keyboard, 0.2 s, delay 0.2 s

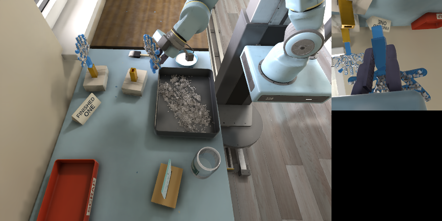R -28 447 447, -62 71 -33, 47 0 -88, 17. Base. Camera 614, 1 86 51, 100 -1 0

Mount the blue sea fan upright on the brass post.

> a22 f1 w9 e9 x17
